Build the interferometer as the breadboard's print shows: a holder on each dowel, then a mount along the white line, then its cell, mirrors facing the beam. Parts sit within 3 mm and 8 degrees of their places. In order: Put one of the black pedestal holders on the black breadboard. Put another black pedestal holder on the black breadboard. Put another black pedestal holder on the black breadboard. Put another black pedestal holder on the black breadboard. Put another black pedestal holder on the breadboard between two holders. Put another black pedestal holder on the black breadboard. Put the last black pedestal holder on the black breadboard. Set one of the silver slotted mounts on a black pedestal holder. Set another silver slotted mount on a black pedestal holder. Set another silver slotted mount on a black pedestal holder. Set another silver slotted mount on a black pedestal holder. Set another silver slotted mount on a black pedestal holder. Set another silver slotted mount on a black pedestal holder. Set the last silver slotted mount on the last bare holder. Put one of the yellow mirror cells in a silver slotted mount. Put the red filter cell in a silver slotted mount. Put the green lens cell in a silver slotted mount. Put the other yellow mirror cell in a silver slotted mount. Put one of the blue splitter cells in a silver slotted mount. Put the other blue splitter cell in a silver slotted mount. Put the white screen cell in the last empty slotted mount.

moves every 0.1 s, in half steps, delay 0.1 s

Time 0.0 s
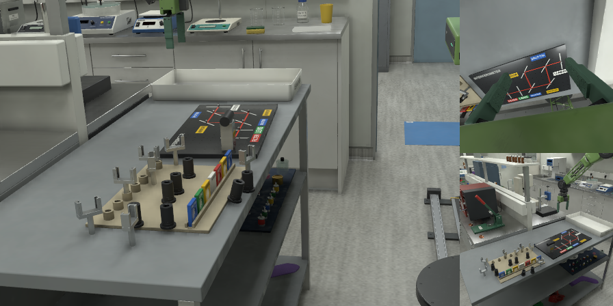C518 R457576747500600500524500597104e547441738

hold
B500502505
B500507518
B500514535
B500520550
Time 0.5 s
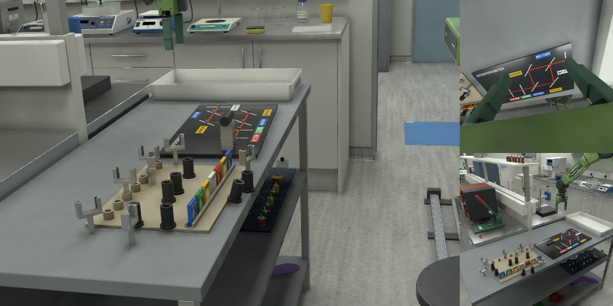C518 R455576737500600500521500598104e547441733

B501524561
B503526566
B504525565
B504523559
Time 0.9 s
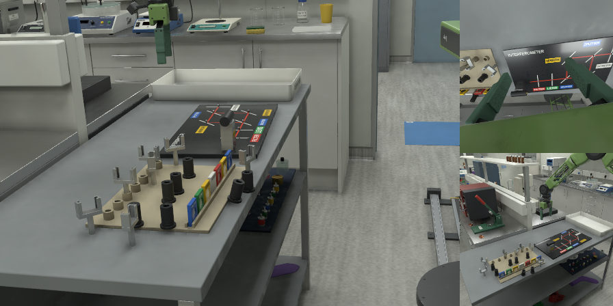C518 R453576680500600500502500600104e544441696

B505518549
B504512534
B501506517
hold
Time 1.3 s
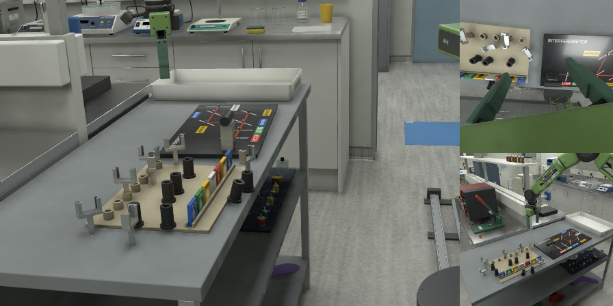C518 R457576641500600501489499599104e546442665

hold
hold
hold
hold
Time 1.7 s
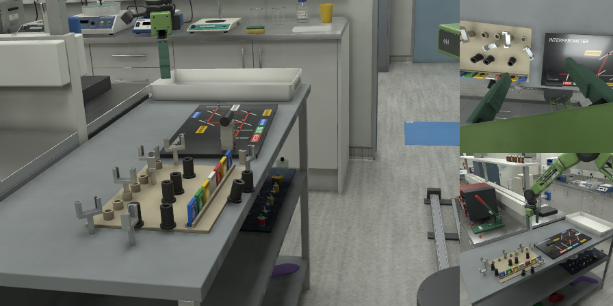C518 R457576641500600500489500599104e546442664

hold
hold
R503500481500498500460
R506500459500494500460
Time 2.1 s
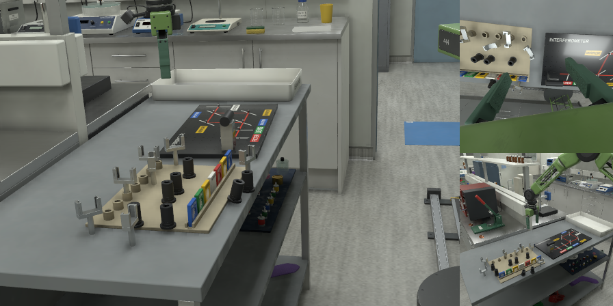C518 R458576641500600500489500599104e546441664

R509500436500490500460
R509500422500488500500
R511500409500486500500
R513502397500486500460
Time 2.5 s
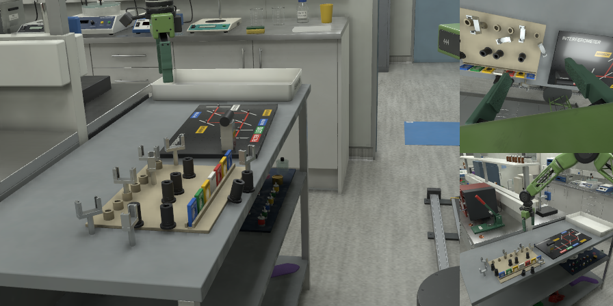C518 R459575626500600500481500598098e547443656

R513508395500484500460
R513518397500484500466
R512540405498484500500
R512562415498484500500
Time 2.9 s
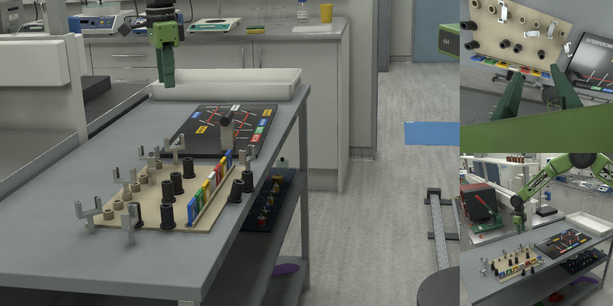C518 R462578603500600500469500595044e549448642

R506582434500484500500
R505592451500484500500
R503598467500486500500
R503598477498486500500
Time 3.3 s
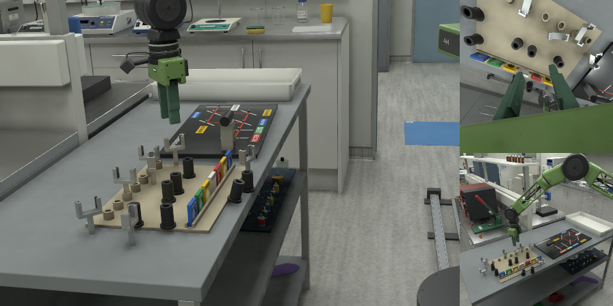C518 R463597590500600500458500591044e546461631

R502588488498486500500
R501572494500490502500
R500554498500492502500
R500540498500494500500
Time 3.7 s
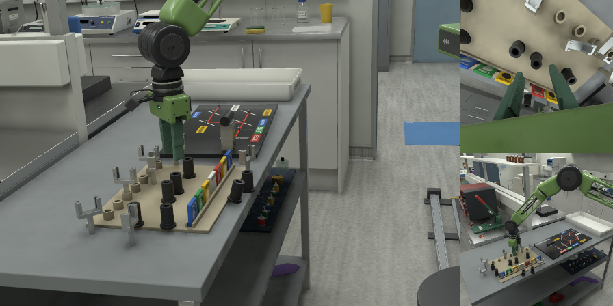C518 R464615587500600500450500587044e541473627

R500522500
hold
hold
hold
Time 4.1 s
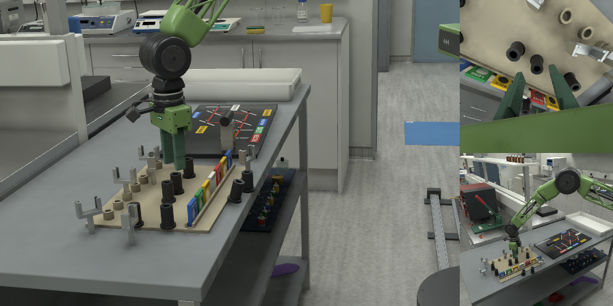C518 R464619587500600500448500586044e540477626

R500518502
R500536502
R498546502
R500544500
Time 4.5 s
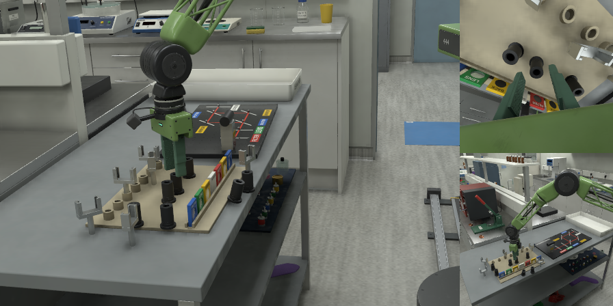C518 R464624587500600500449500586044e539480625

R500536500
R500526500
R500512500
hold
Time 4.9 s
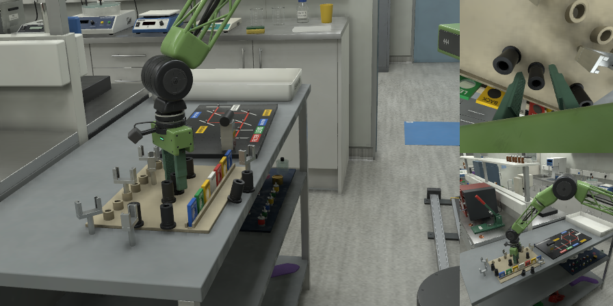C518 R464631587500600500449500586044e537486624

hold
R500500500500500500471
hold
hold
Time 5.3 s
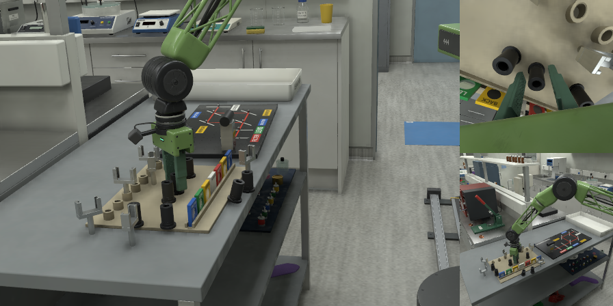C518 R464631587500600500449500586037e537486624

hold
hold
hold
hold
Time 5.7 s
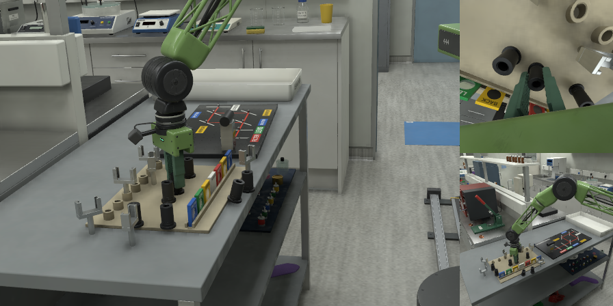C518 R464631587500600500449500586024e537486624

hold
R500480502
R501458504
R502436512
R501426522
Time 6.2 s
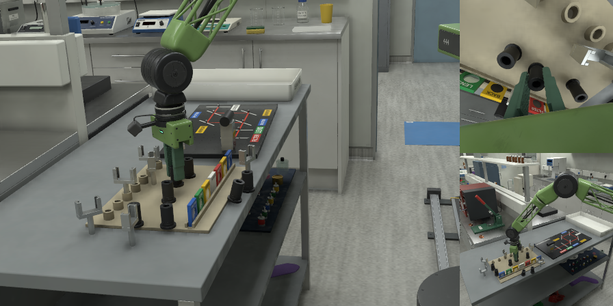C518 R464625588500600500449500586024e538483625

R505428550500498500500
R507438576
R510462594
R509484604
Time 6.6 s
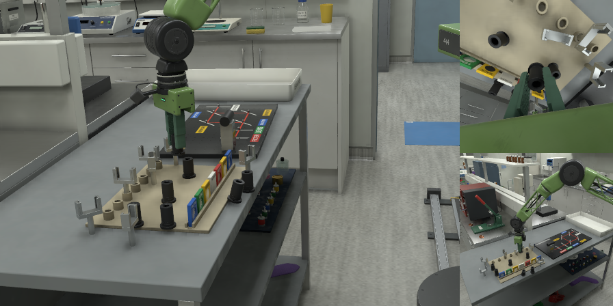C518 R465611601499600500448500585024e541468633

R512496607500498498500
R510498610
R510500610
R512500607502498500500
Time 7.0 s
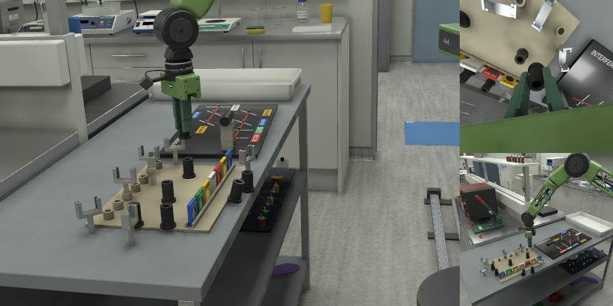C518 R468610624500600499447501585024e539460647

R512498607
R512500607
R510502610
R510500610500498500500
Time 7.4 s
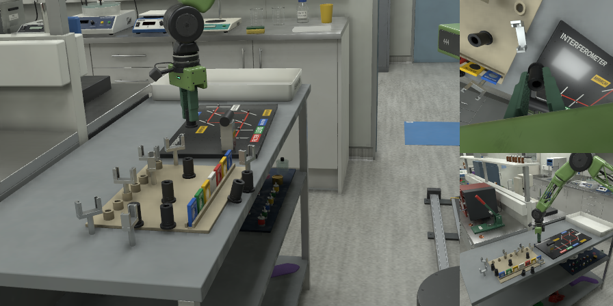C518 R470610645500600500446500584024e538454662

R512498609
R512500607
R510500608
R510500608502498500500
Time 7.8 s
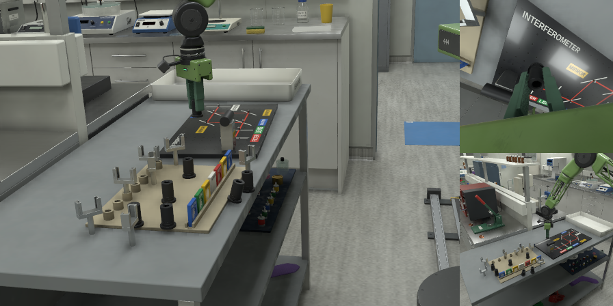C518 R473610672500600500445500584024e537451678

R510498610
R512498609500498500500
R512500609
R510500608
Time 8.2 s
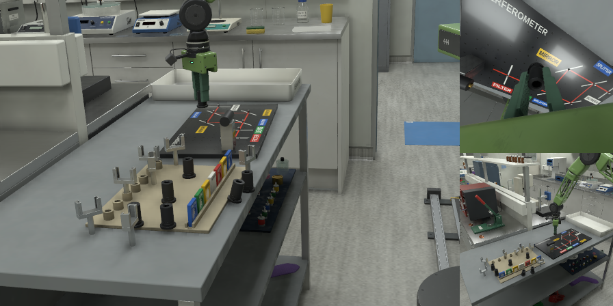C518 R476610696500600500444500583024e537448695

R510500608
R512500607502498500500
R512500607
R512502607500498500500
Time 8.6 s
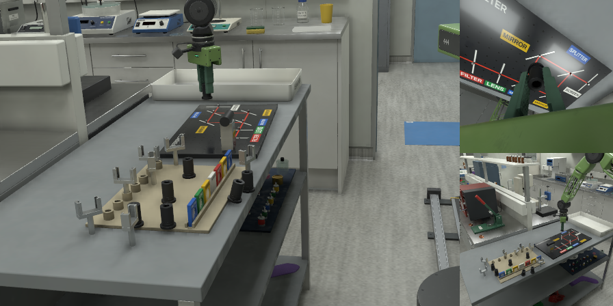C518 R479610720500600500443500582024e538448711

R511512603
R508526596
R507542572
R505550546502498500500
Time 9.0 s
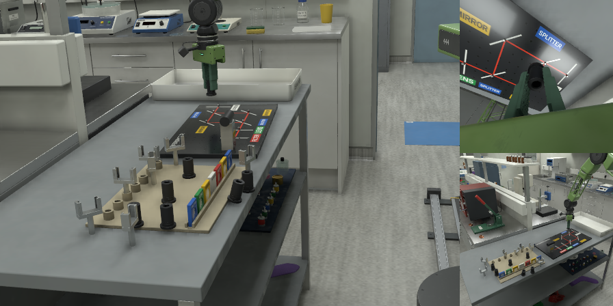C518 R481614741500600500443500582024e539450728

R501546522
R499536508
R500518502
R500506500
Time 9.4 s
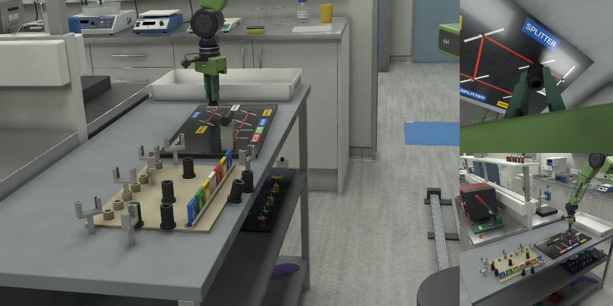C518 R482623746500600500442500582024e535458733

hold
hold
R502508500
R502518500
R500520500
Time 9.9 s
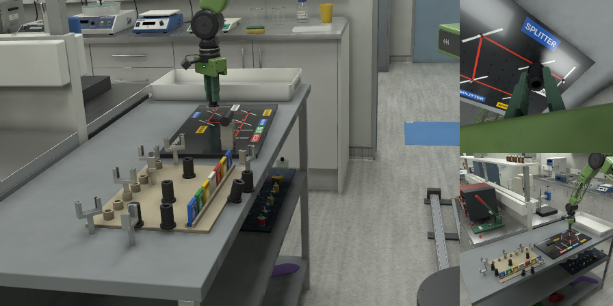C518 R482624746500600500442500582024e535459733

R500516500
R502514500
R500514500
R502510500500500498500
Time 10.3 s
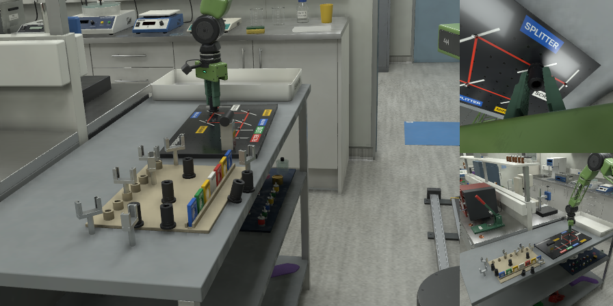C518 R482627746500600500442499582024e533461733

hold
hold
R502500500500500500515
hold
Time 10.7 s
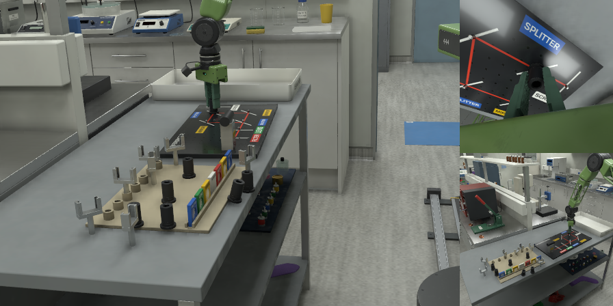C518 R482629746500600500442500582024e533463734

hold
hold
hold
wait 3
R500478500
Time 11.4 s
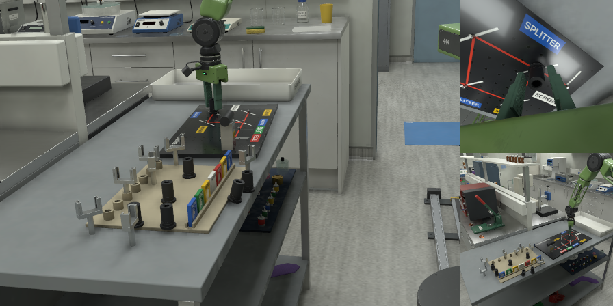C518 R482629746500600500442500582039e533462734

R500456500
R500448500
R498456500
R500474500
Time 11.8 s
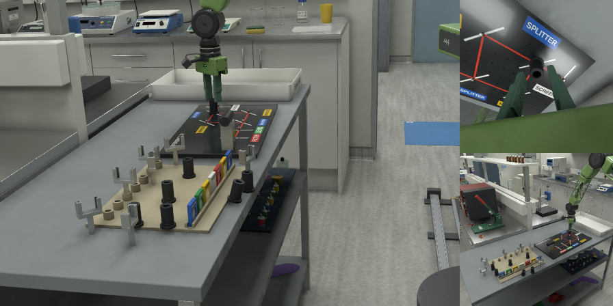C518 R482621746500600500442500582039e536457733

hold
hold
hold
R500498500 B500500501
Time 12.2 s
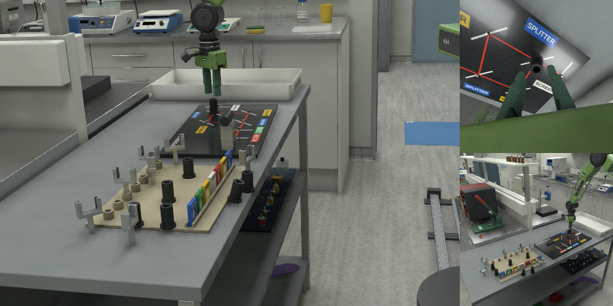C518 R482618746500600500442500582039e537454733

B500500511
B500500527
B500500541
B500500542
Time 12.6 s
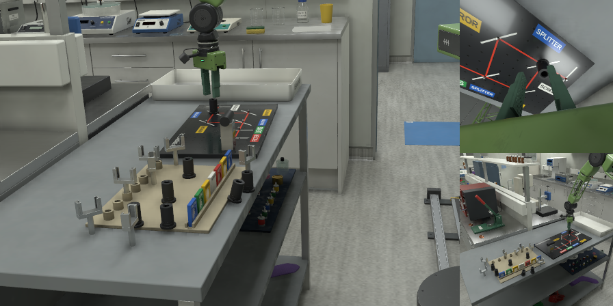C518 R481618738500600500439500579039e536454727

B500500530
hold
hold
hold
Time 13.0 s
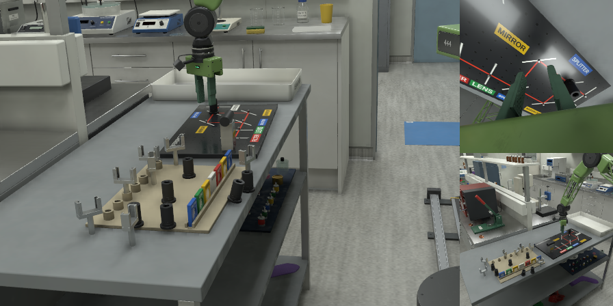C518 R478618718500600500432500574039e535454712

hold
hold
R498486488500500500506
R496474472
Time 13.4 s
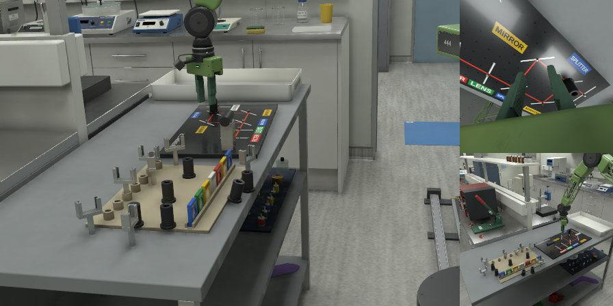C518 R478618719500600500433500574039e535454712

R492472449
R487482429
R482488410500498500500
R481492398
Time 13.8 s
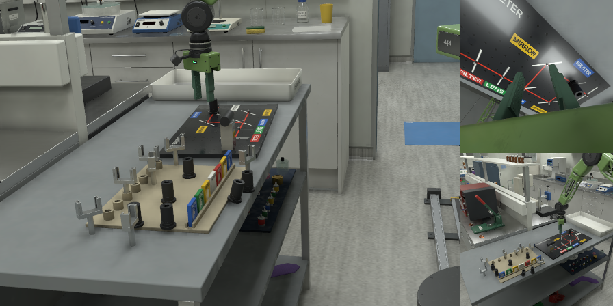C518 R477613711500600500433500574045e536451705

R482496393
R482500393500498500500
R482500393
R482500393
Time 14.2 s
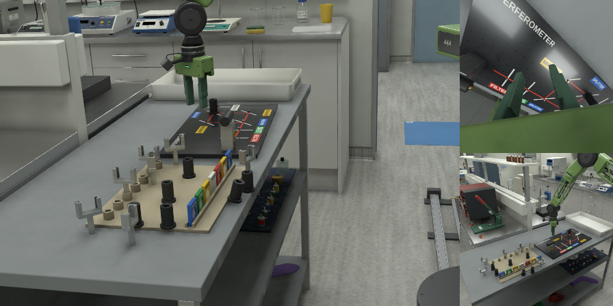C518 R472612688500600501432500573045e535452689

R480500394
R480500394498498500500
R480500392
R482500393
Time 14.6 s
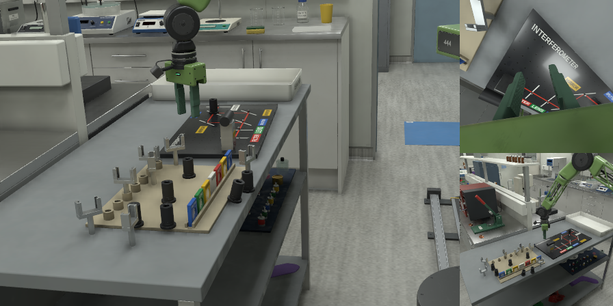C518 R467612662500600500431500572045e535455673

R482502393
R482502393500498500500
R480500394
R480498394
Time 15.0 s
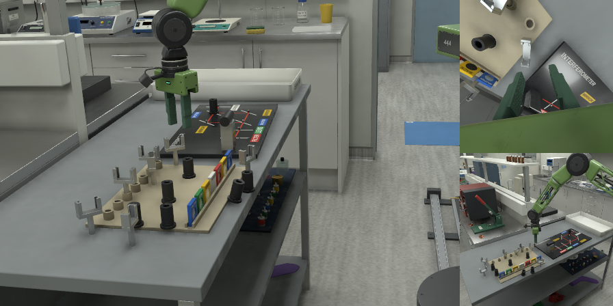C518 R463612639500600500430500572045e535460658

R482500393
R482500392
R480500394498498500500
R480502394
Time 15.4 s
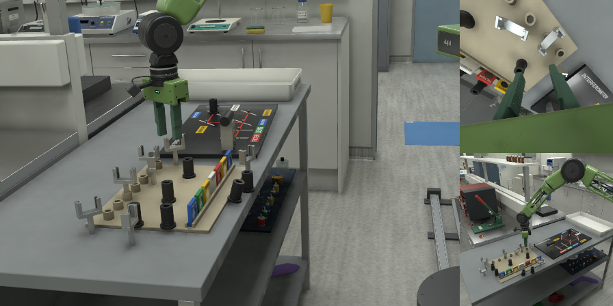C518 R459611615500600500430500572045e536467643

R482500393
R482500393500498502500
R480500394
R482502393
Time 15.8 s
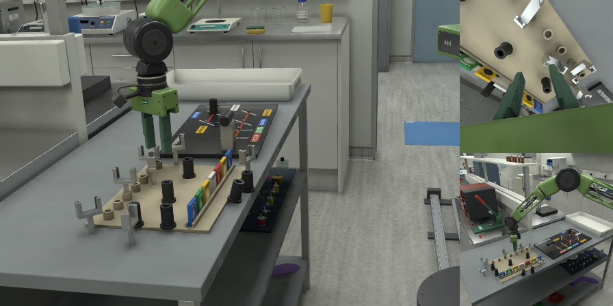C518 R455611595500600500430500571045e537477630

R482502393
R480502394498498500500
R480506396
R481512402
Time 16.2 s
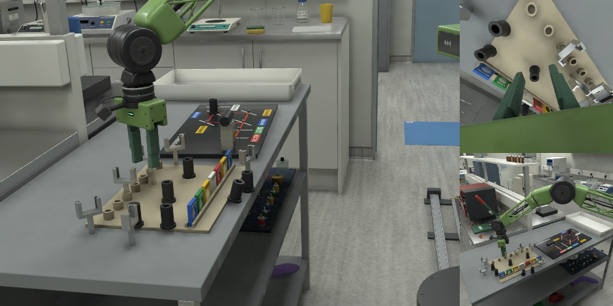C518 R451612571500600500429500570045e538491617

R485518415
R488524433
R492526457
R496526476500498500500
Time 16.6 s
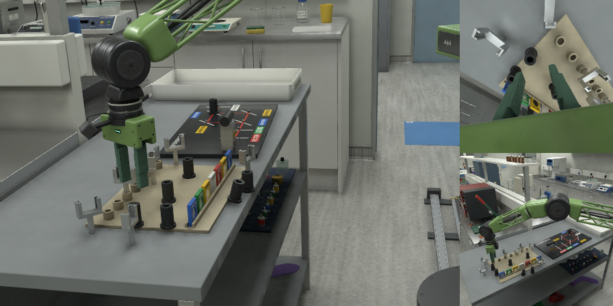C518 R447615550500600500428500570045e538511607

R499516492
hold
hold
hold
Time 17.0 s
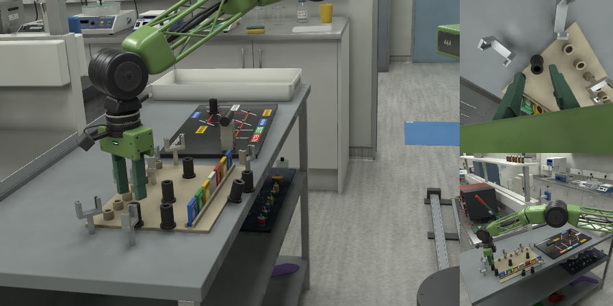C518 R446619547500600500428500569045e538518605

hold
hold
R498518500
R498536502
